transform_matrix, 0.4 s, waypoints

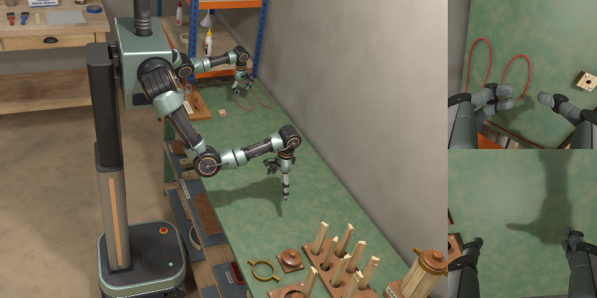R 530 -366 141, 0 0 -100, 0 100 0, 126, tips 0 -75 146, 12 74 147, -12 74 147. L 633 397 112, 20 9 -98, -90 -37 -22, 33, tips 0 31 131, 12 -20 131, -12 -19 130. Base. Camera -105 -1415 1246, 27 73 -62, 96 -28 9
right matrix: -1.000 0.000 -0.002 0.530 0.000 1.000 0.001 -0.366 0.002 0.001 -1.000 0.141; gripper: 0.126; thumb: 0.000 -0.075 0.146; index: 0.012 0.074 0.147; middle: -0.012 0.074 0.147
left matrix: 0.383 -0.901 0.202 0.633 -0.924 -0.373 0.088 0.397 -0.004 -0.220 -0.975 0.112; gripper: 0.033; thumb: 0.000 0.031 0.131; index: 0.012 -0.020 0.131; middle: -0.012 -0.019 0.130
base: 0.000 0.000 0.000

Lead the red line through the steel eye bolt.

right matrix: -1.000 0.000 -0.001 0.529 0.000 1.000 0.000 -0.366 0.001 0.000 -1.000 0.141
left matrix: 0.408 -0.889 0.207 0.639 -0.913 -0.397 0.096 0.394 -0.004 -0.228 -0.974 0.111; gripper: 0.021; thumb: 0.000 0.019 0.130; index: 0.012 -0.016 0.131; middle: -0.012 -0.016 0.130
